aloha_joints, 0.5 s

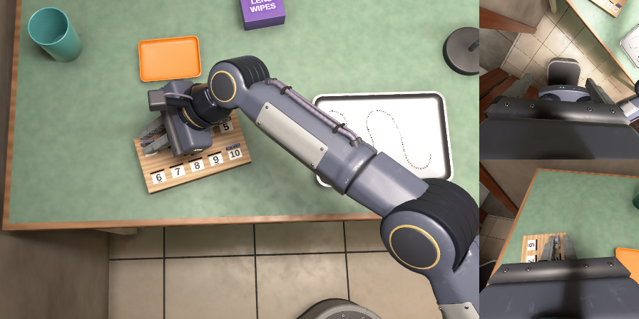R joints 0 76 12 29 13 60 -77, 745 -28 37, 24 67 -70, 94 -34 0, 16. L joints -31 22 1 64 -18 104 29, 434 104 352, 0 0 -100, 0 -100 0, 110. Torso joints 430. Camera 504 -31 843, 15 -12 -98, -61 -79 0
[-0.544, 0.376, 0.011, 1.120, -0.311, 1.824, 0.502, 1.00, 0.008, 1.322, 0.207, 0.513, 0.230, 1.052, -1.342, 0.14, 0.430]

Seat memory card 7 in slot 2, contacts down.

[-0.544, 0.375, 0.011, 1.120, -0.311, 1.824, 0.503, 1.00, 0.005, 1.274, 0.206, 0.536, 0.228, 1.071, -1.324, 0.14, 0.430]
